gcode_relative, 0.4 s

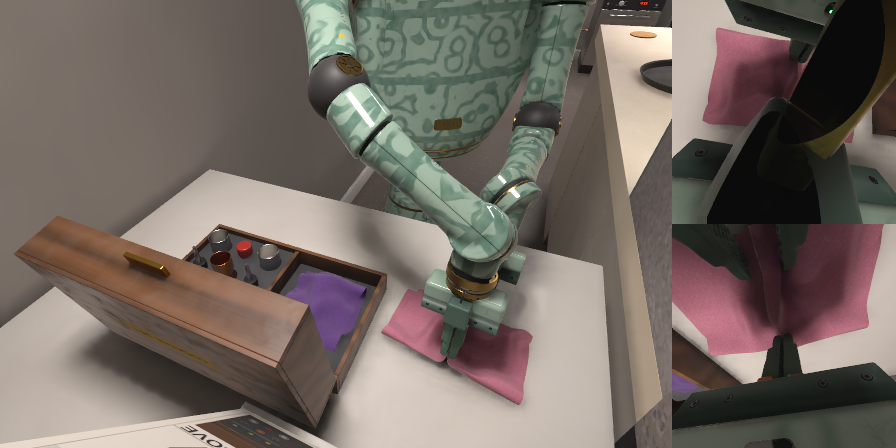R 558 -102 34, 21 -14 -97, 58 81 1, 2. L 484 -43 29, 43 -34 -84, -60 -80 1, 28. Base. Camera 881 -286 584, -77 4 -64, 9 100 -5

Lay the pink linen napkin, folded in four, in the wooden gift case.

T1 G91 G1 X0.0 Y0.0 Z0.0 A0.0 B0.0 C0.0 S0.0
T2 G91 G1 X-1.2 Y-0.9 Z-8.2
